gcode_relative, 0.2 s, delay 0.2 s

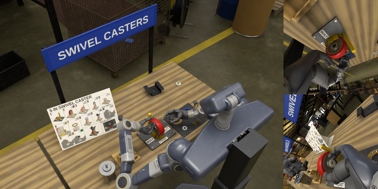R 424 -64 131, -2 100 -5, 98 1 -20, 48, tips 15 15 124, 23 79 125, 6 79 125, -10 40 66, -22 39 59. L 434 70 212, 1 -100 0, 18 0 98, 32, tips 15 -24 124, 24 -70 125, 7 -70 125, -10 -40 66, -22 -40 59. Base. Camera -309 729 1472, 55 -43 -72, -62 -78 -1

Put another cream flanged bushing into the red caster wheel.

T1 G91 G1 X-13.0 Y-27.2 Z16.2 A-13.0 B-2.7 C3.5 S47.9
T2 G91 G1 X0.0 Y0.0 Z0.0 A0.0 B0.0 C0.0 S31.4
